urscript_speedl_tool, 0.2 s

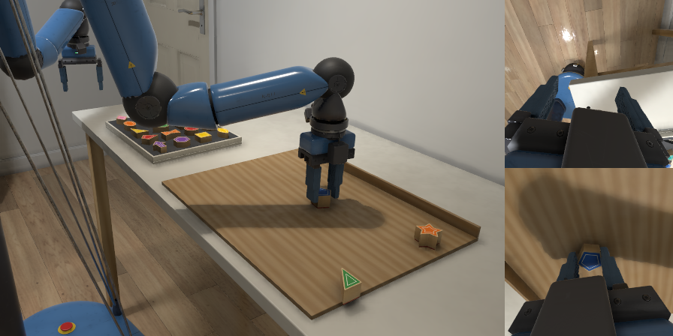R 145 427 852, 0 100 0, -90 0 -43, 37. L -518 394 1493, 0 100 0, 97 0 23, 94. Base. Camera 462, 1 41 91, 100 -2 0

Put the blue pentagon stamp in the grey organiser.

speedl(in_tool([0.000, 0.000, -0.043, 0.00, 0.00, 0.00]), a=5) # right
rq_move(161) # right
speedl(in_tool([0.000, 0.000, 0.000, 0.00, 0.00, 0.00]), a=5) # left
rq_move(0) # left
set_base([0.000, 0.000, 0.00])
